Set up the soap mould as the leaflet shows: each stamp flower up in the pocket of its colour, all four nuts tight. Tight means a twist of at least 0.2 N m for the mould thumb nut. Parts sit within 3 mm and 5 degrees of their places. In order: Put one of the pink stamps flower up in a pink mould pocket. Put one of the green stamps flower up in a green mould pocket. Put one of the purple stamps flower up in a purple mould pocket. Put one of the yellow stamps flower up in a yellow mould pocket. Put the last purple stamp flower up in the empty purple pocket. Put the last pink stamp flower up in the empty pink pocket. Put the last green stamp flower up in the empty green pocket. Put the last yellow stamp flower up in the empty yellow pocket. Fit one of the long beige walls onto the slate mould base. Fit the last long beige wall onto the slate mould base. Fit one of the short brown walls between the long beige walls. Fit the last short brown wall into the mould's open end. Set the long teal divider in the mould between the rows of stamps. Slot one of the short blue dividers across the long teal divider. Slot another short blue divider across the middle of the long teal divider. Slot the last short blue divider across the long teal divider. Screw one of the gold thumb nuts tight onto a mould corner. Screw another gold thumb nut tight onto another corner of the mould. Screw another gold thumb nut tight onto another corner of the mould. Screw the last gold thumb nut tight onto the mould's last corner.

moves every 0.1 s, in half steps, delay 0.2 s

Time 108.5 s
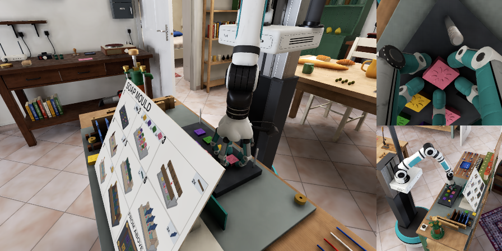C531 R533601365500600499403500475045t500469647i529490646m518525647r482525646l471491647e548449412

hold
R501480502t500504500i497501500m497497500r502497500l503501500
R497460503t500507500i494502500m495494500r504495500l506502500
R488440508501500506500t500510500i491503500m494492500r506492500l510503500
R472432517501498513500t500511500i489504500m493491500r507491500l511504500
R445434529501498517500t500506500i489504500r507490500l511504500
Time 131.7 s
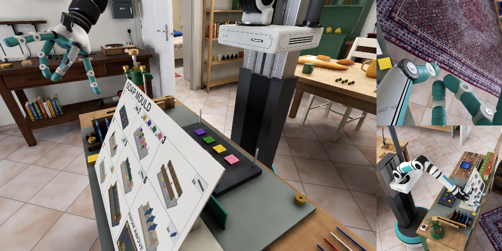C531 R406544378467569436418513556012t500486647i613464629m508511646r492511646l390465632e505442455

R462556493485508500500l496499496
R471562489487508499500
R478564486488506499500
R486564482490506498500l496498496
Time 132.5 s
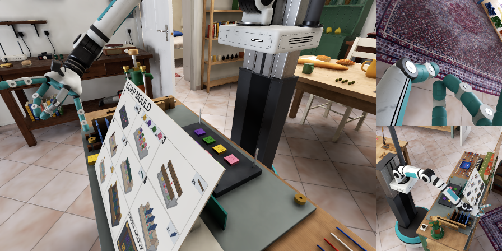C531 R396571371463559429423524559012t500486646i613464629m508511646r492511646l387463629e493471451

R506530489l499500499
R506522493l498500498
R506516493l498500498
R505508496l496499496
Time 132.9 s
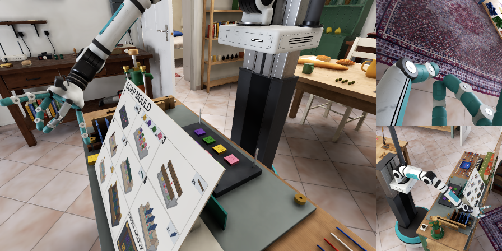C531 R397577369463559429423523559012t500486646i613464629m508511646r492511646l390464632e493477449

Rl496499496
Rl496499496
Rl496499496
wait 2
R505512498
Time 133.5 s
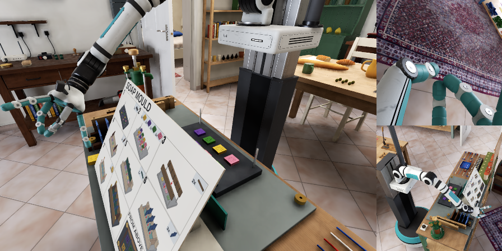C531 R397578368463559429423523559012t500486646i613464629m508511646r492511646l389464631e493478448

R510526493
R515534489
R512534488
R509524491
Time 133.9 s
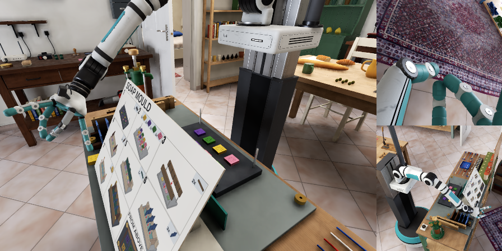C531 R399584365463559428423523559012t500486646i613464629m508511646r492511646l389464631e493482447

R505512498
Rl496499496
hold
Rl495499495
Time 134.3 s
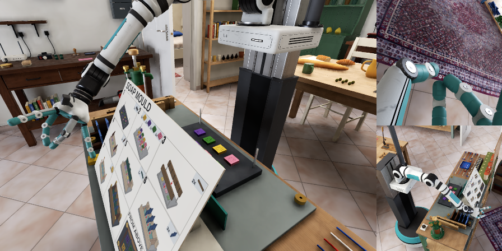C531 R400587364463559429423524559012t500486646i613464629m508511646r492511646l389464631e493485446

hold
Rl495499495
R502502504l495499494
R502504504
R504504505l494499494
R509504505
R513502510
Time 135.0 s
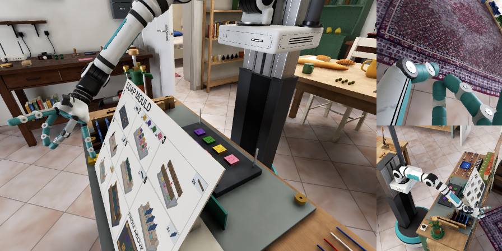C531 R400587365463559429423524559012t500486646i613464629m508511646r492511646l389463631e493485446

R516502512l493500493
R523502516
R526502519l495501495
R530502524l494501493
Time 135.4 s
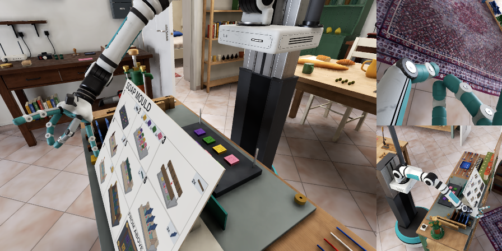C531 R404587367463560429423524560012t500486646i613464629m508511646r492511646l388462629e494481446

R535502524l494501493
R538504527
R541504528l493501492
R544504529l492500491
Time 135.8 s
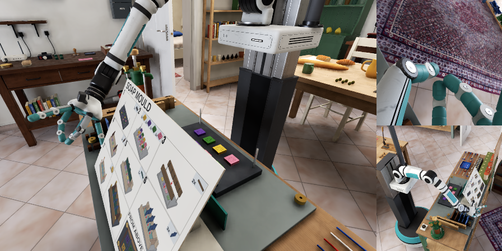C531 R410587371463559429423524560012t500486646i613464629m508511646r492511646l388463630e494474447

R546504530l492500490
R547504532l491500490
R544498531l494499492
R545496528l500498499
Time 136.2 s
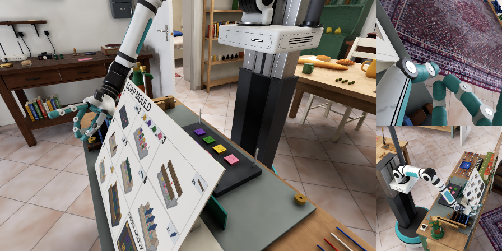C531 R420588377463559429423524560012t500486646i613464629m508511646r492511646l384464626e496467448

R547498527l502498501
R545498528l502499502
R545498528
R543498527
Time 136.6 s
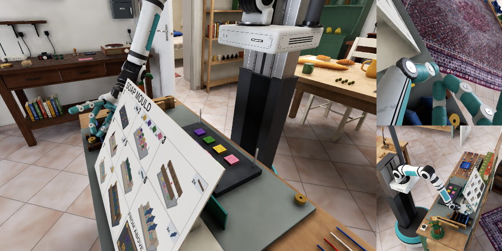C531 R431587383462559429423523560012t500486646i613464629m508511646r492511646l387464630e497461450

R539498524l500499500
R538498522l501500501
R538498520
R532498512
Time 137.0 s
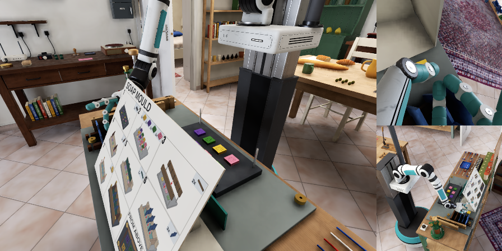C531 R438587388463559429423523560012t500486646i613464629m508511646r492511646l387463629e498457451

R529498502
R528500498
R522500499
R513498499
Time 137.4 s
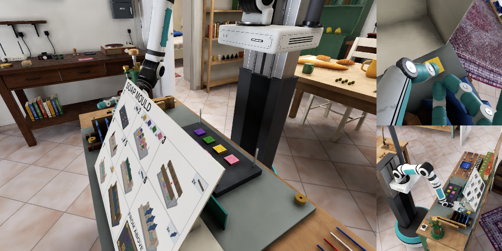C531 R446588389463559429423523559012t500486646i613464629m508511646r492511646l387463629e500455450

R509496500
R507490501
R503484501
R501472502
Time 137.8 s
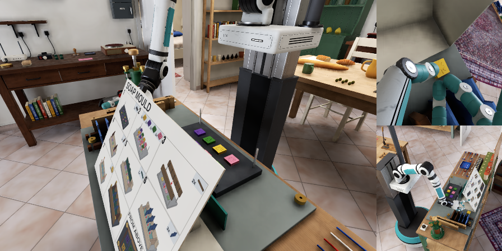C531 R447587388463559429423523559012t500486646i613464629m508511646r492511646l387463629e501454449

R501466502
R501476502
R501492502
hold
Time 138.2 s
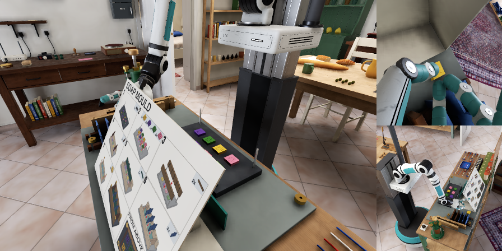C531 R447582388463559429423523559012t500486646i613464629m508511646r492511646l387463629e503449450

hold
R502484504
R502468504
R502452510
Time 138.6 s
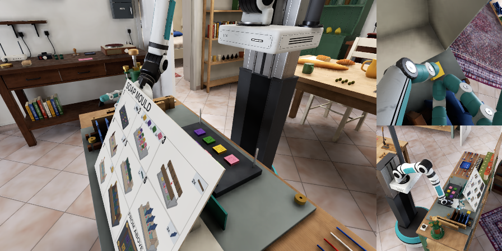C531 R447580388463559428423523559012t500486646i613464629m508511646r492511646l387463629e503448451

R506444517
R507452530
R510470542
R509488540
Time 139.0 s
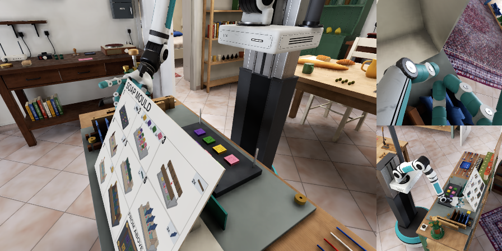C531 R448570393463559429423523560012t500486646i613464629m508511646r492511646l387463629e507439455

R508500532
R504502518
hold
hold
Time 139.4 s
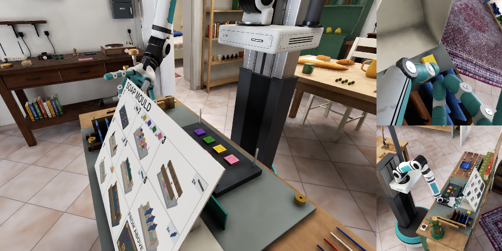C531 R450569398463559428423523559012t500486646i613464629m508511646r492511646l387463629e507437458

Rm501501501
Rt500489504i496501503m507509504r493509504l504501503
Rt500464508i488504510m518524508r483524508l511504509
Rt500449507i479506515m534547505r465548505l517506513
Rt500441499i477507515m536549499r464550499l522507514
Rt500461495i482505510m527537495r473537495l518506510
